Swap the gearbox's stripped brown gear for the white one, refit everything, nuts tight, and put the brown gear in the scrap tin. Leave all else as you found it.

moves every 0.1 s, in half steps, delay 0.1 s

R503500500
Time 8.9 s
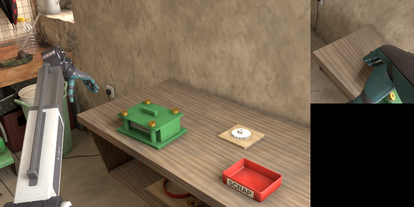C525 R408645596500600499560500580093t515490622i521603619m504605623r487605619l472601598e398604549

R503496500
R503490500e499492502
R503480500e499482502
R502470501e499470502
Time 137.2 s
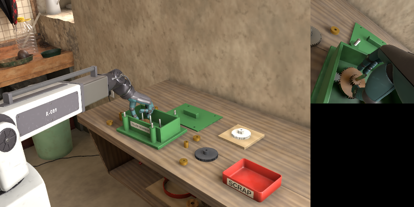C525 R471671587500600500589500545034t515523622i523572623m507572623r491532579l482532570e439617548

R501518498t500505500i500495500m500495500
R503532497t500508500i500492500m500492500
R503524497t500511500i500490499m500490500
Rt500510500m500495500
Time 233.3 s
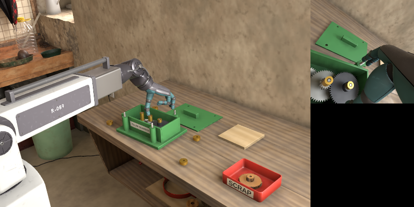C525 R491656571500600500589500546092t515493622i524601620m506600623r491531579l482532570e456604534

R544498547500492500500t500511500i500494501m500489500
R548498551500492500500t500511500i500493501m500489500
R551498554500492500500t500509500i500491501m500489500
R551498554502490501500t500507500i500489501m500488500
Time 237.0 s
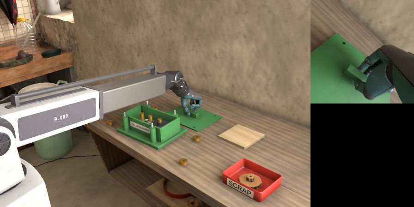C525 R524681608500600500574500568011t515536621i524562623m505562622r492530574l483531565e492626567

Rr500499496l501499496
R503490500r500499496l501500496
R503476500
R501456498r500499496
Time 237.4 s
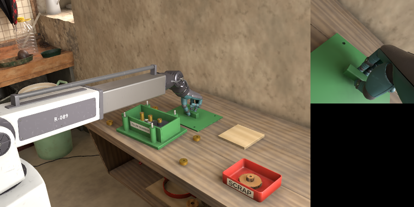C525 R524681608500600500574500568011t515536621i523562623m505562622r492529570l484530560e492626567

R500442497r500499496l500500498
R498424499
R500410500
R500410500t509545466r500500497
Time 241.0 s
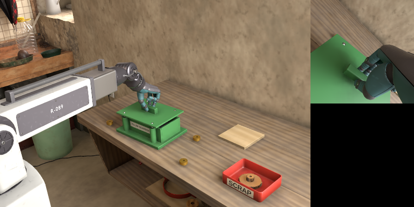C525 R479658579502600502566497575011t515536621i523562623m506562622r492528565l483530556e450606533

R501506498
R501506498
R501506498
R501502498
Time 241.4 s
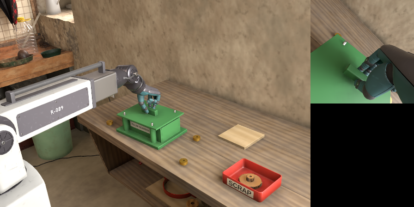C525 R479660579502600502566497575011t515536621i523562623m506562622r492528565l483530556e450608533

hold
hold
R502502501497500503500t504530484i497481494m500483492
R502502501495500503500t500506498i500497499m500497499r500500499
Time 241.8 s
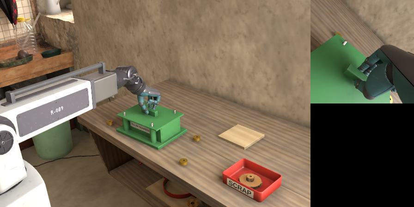C525 R479661579501600502566498575011t515536621i523562623m506562622r492528565l483530556e450609533

Rt500499500i500501500m500501500r500500501l500501500
Rr499500500l500500499
Ri500501500m499501500r500500499l500499500
R501498498t500500499r500500499l500499500
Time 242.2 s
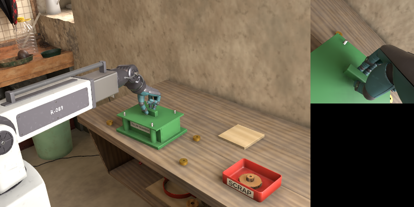C525 R479661579500600500566500575016t515534622i523564623m506564623r492528565l483531556e451608534

R503474500t500497500i500504500m500504500l500500501
R499450502t500490500i500508500m500508500r500501505l500500502
R481450510t500487500i500511500m501511500r499501506l500501507
R459468520t500487500i500511500m501511500r499501505l499501512
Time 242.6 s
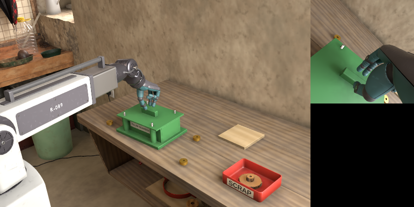C525 R478654579500600500566500575027t515528621i523570623m505570623r492529567l483530557e451604534

R435490534t500493500i500506500m501507500r499502508
R411508543500502500500i500502500m500502500l500501507
R403518546i500499500m500499500r500501503l500502505
R403522546500502503500i500498500m500498500r500501502l501501502
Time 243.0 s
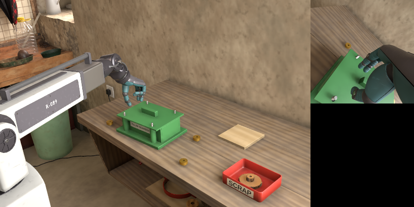C525 R462653587501600500567499574044t515519621i523578623m506578623r491531576l482531568e439601540

R405526548500502503500r500500502l500501502
R409532546
R422554539500502500500
R437574531
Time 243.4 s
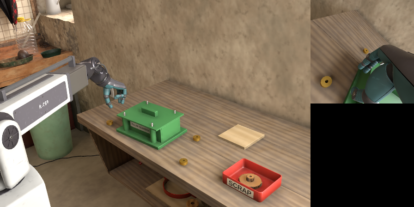C525 R441660597501600500568500573043t515519621i523576623m506576623r491531578l482532570e421606549

R463580519502502501500
R486576507
R499552502
R503526500
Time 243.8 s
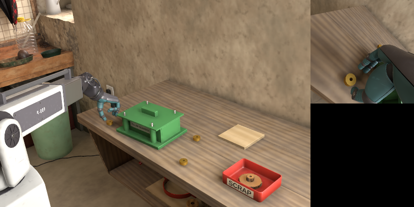C525 R434676601501600500569499572043t515519621i523576623m506576623r491531578l482532570e413620554

R503510500
hold
hold
R496516505i500498500m500498500
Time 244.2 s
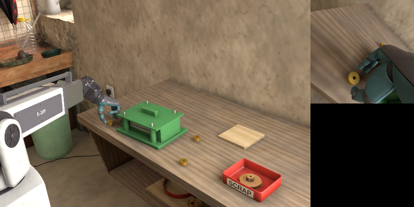C525 R434678601500600500569499572043t515519621i523576623m506576623r491531578l482532570e413623554

R491532508t500504501i500494500m500495500
R495524506t500508501i500491500m500491500
Rt500511500i500489500m500489500
Rt500512500i500494500m500489500
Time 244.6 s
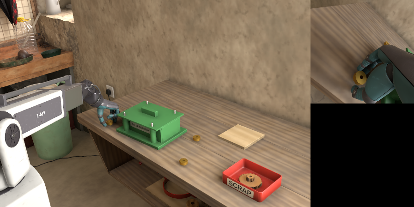C525 R432683602500600500569500572035t515522622i523571623m506572623r491531578l482532570e412627555

Rt500505500i500494500m500495500
Rt500503499m500498499r500500499
Rt501512495i499492498m500494497r500499497l501500498
Rt502521491i498489497m499490495r500499496l502499496
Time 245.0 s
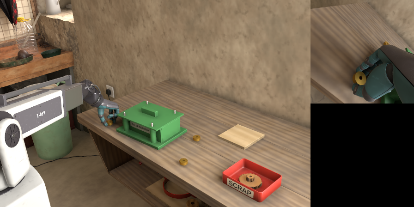C525 R433683602500600500569499572024t515527623i524565623m506565624r491531578l482532570e412627555

Rt503523491i498488497m499489495r500499496
Rt503523492i498487497m499489496r500499496l502499496
Ri498486497r500499496l501499496
R502496501r500499496l501499496
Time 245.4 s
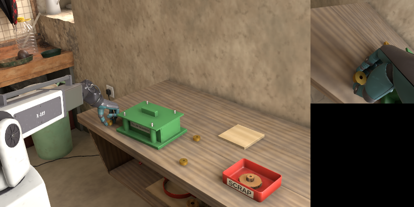C525 R433683602500600500569499572021t515528622i523565623m506564623r492530574l483531565e412627555

R502486501499498502500r500499496l501499496
R501472498499490502500r500499496l501500496
R503456497500458500500
R504444495500422500500i499488497r500499496
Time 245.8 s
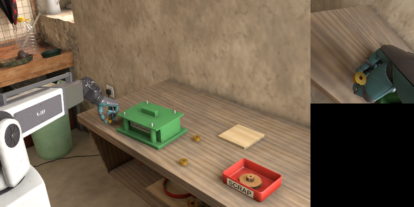C525 R432680602500600500567500575021t514528622i523564623m506563623r492529570l484530560e413624555

R509440492500406500500r500499496l500500498
R515442489502404501500
R523446482502400501500
R529450475502398501500t504524491m500491496r500500497l500501500
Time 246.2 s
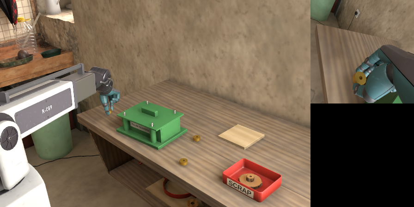C525 R434668600501600499509501600021t514528622i524563623m506563623r492528567l484530557e427614549

R534458469500398503500
R538464464499398502500
R542472462499400502500
R542476460499400502500
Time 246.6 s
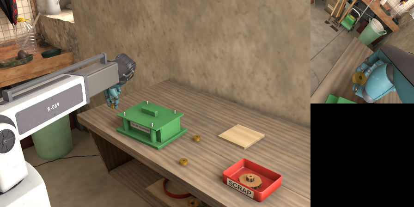C525 R440658594501600500437501578021t515528622i524563623m506563622r492528565l483531557e449606552

R543478458499398502500
R543480458499400502500
R539482463497410500500
R534484469497424500500
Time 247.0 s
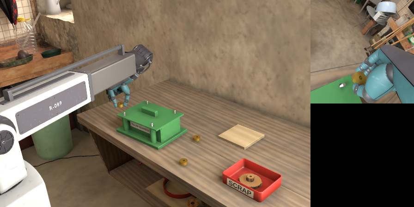C525 R450653584500600502400500505021t515528622i524563623m506563622r492528565l483531557e465602562

R521490481496452502500
hold
R503500500497496500500
R501500498
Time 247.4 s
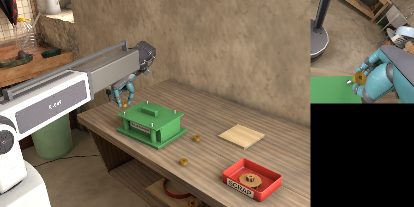C525 R454651580499600500403500476021t515528622i524563623m506563622r492528565l483531557e468600569

R501500498498500499500
hold
hold
R503502500
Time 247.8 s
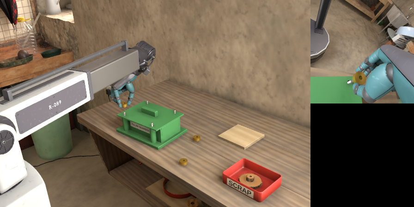C525 R454652580500600500403500476021t515528622i524563623m506563622r492528565l483531557e468600569

R501508498
R500510500497500500500i497487497r500501498
R500512500
R501512498
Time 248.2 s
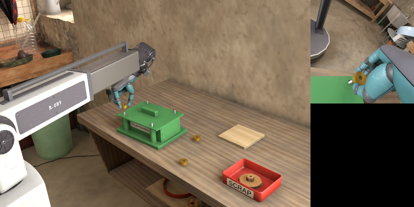C525 R453653580500600498403500476021t515528622i524563623m506563622r492528565l483531557e468602569

R501510498
R500510500497500500500
R500510500
R500510500
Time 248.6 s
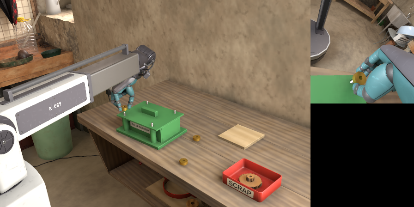C525 R453656580500600497403499476021t515528622i523563623m506563622r492528564l483531557e468604570

R501508498
R501506498
R501506498
R500508500
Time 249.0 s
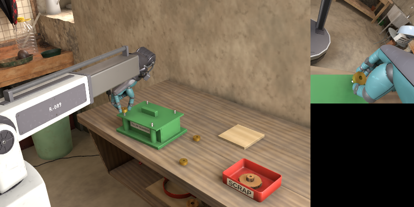C525 R453658580500600497403499476021t515528622i523563623m506563622r492528564l483531557e467606570

R502508501
R503510500
R501510498
R501508498t504523491m500492497
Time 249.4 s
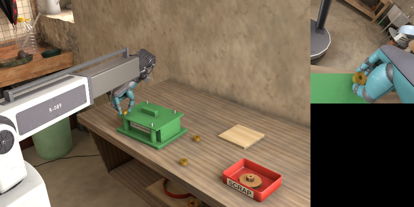C525 R453660580500600497403499476021t515528622i523563623m506563622r492528564l483531557e467608570

R503504500
hold
R503500500
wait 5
R503500500503516500500
R503500500506538500500
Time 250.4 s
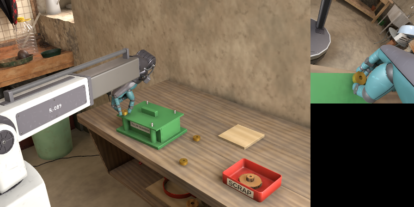C525 R453661580500600497403499476021t515528622i523564623m506563622r492528564l483531557e467609570

R503500500506568500500
R503500500503596500500
R503500500500608500500
R503500500502608501500
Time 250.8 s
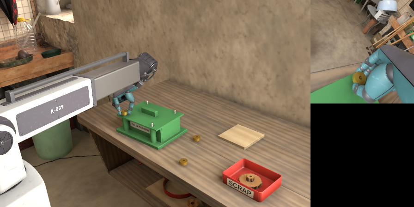C525 R453661580500600500401500514021t515528622i523564623m506563623r492528564l483531557e468608556

R503500500503610500500
R504500498501602498500
R503498500501564498500
hold
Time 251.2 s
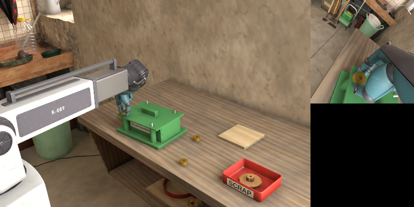C525 R453661580500600499450500586021t515528622i523564623m506563623r492528564l483531557e458608538

R501500498
hold
R503500500500500500500t502518494i499490498m500494498
R503502497t501506498i500497499m500498499r500500499
R504502495t500499500i500501500m500501500r500500501l500501500
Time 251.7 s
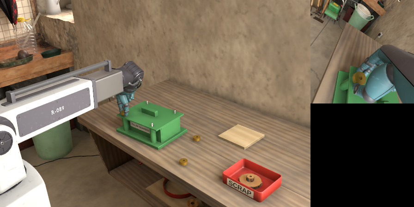C525 R453661580500600500459500591021t515528622i523564623m506563623r492528564l483531557e455608536

R518502494r499500500l499500500
R533502492t500499500i499500500r500500499l500499500
R539502491t500498500m500500499r500500499l500499500
R539502488t500496500i498495499m500503500l501500500
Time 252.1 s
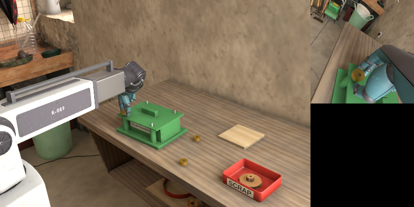C525 R456661580500600500458500591027t515527622i525572624m506565623r492528565l482531556e458608535

R531502479t500494500i498498499m500507500r500500503l501500504
R519502469m500507500r500501506l500500508
R501500464t500498500i500498498m500505500r500500506l500500506
R490500465i501497498r499502508l499501509
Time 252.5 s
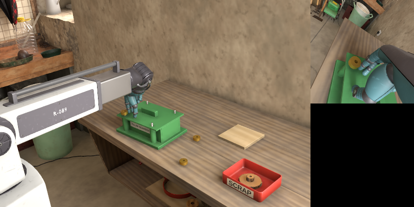C525 R462661576500600500459500591036t515522622i522575623m506570623r492528568l483531559e463608532

R479500472r499502506
R471500478i502501499r499502505
R469500484i502502500r500501503
R470502485i501502501l500501502
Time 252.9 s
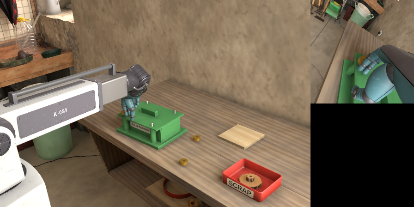C525 R459661570500600500459500591035t515522622i523571621m506572622r491531576l482531568e459608526

R469502497m501504501l500501502
R467502508m501505501l500501502
R472502524i500500501m501507502
R482502534m501509502
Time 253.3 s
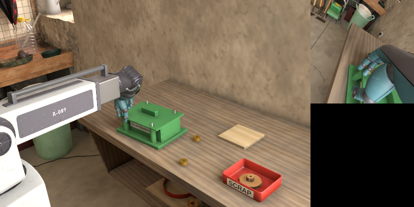C525 R452661569500600500459500591034t515522622i524573622m506568621r492531578l482532569e453608524

R500502537m500510502
R515502531m500509502
R526500525
R530500517m499500500
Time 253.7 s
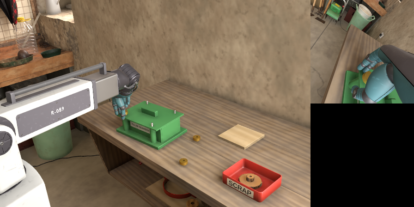C525 R450661575500600500458500591038t515522622i524573623m507576623r492531578l482532570e452608531

R531500513m499496499
R532500511m499495499
R535500506m500495499
R535500496i498495499
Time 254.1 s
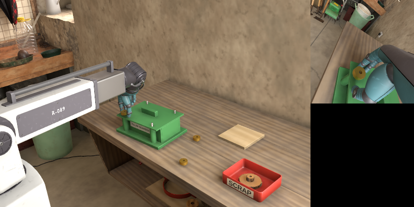C525 R456661579500600500458500591040t515522622i525577623m506576623r492531578l482532570e458608535

R528500482
R519500471i498492499
R504500464i499491499
R490500465i501491499
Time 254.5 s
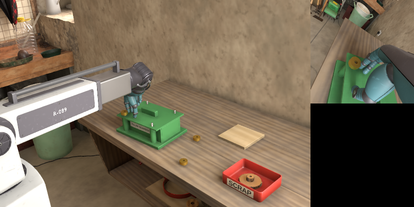C525 R462661576500600500459500591039t515522622i522577623m506573623r492531578l482532570e463608532

R478500471i501494500
R471500478i502499500
R473500482i501503501
R470500485i501504501
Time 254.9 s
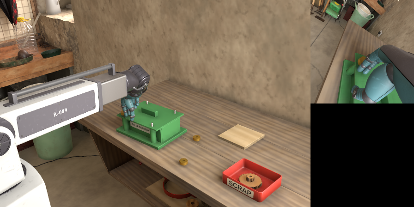C525 R459661570500600500459500591033t515522622i523568622m506572622r492531578l482532570e459608526

R467500496i500504501m501503501
R467502508m501505501
R475502523i500501500m501506502
R482502534m500508502
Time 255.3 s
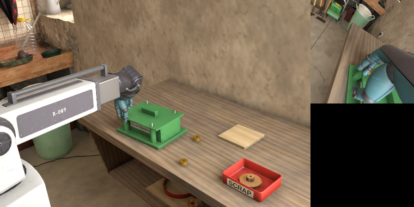C525 R452661569500600500459500591034t515522622i524572623m506568622r492531578l482532570e453608524

R499502536m500509502
R513500534m499508502
R523500532m499505501
R524500531m499501500
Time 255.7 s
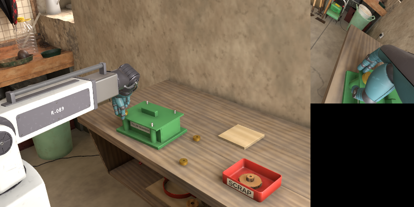C525 R450661576500600500458500591038t515522622i524573623m507577624r492531578l482532570e452608531

R514500520m500497499
Rm500496499
Rm500496499
hold
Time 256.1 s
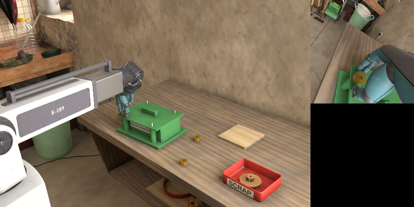C525 R453661580500600500458500591038t515522622i524573623m506576623r492531578l482532570e455608535

R506500500
R520500498
R534500494
R536500494
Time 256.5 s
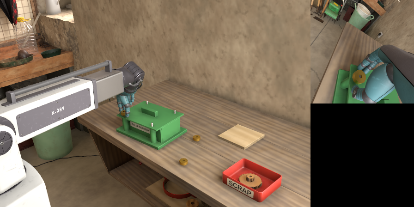C525 R455661580500600500459500591037t515522622i524573623m506574623r492531578l482532570e457608535

R533500492
R528500482i499495499
R519500471i499493499
R504500464i499491499
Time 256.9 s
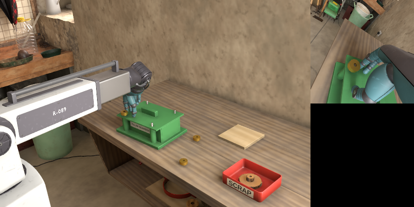C525 R461661578500600500459500591040t515522622i524579623m506574623r492531578l482532570e462608534

R490500465i500491499
R476500472i501494500
R471500478i502499500
R471500481i501502500
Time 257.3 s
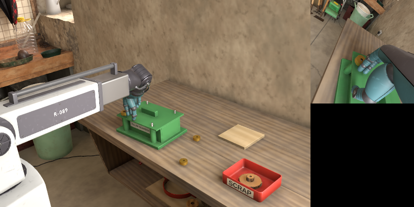C525 R460661571500600500459500591035t515522622i523569622m506574623r492531578l482532570e461608527

R470500485i501503500
R469502497i500504501
R468502510m501504501
R472502524
